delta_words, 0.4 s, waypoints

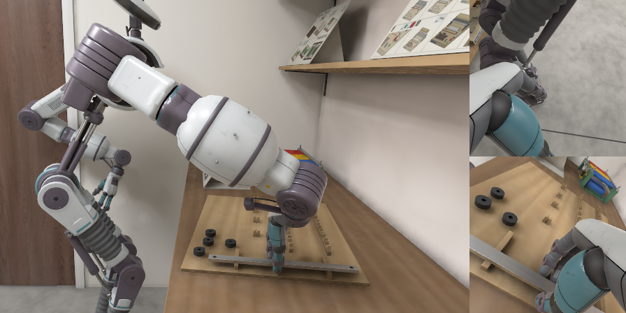R 125 425 767, 0 100 3, 5 -3 100, 24, tips 21 35 153, 33 80 154, 9 80 154. L -646 661 1653, -62 78 8, -40 -40 83, 119, tips 21 14 152, 30 -130 154, 6 -130 154. Base. Camera 1280, 1 23 97, 100 -6 0

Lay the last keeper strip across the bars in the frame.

R up 1 tipaway 0 close 9t500505500i500495500m500496500 L right 0i500500500m500500500 B500500500
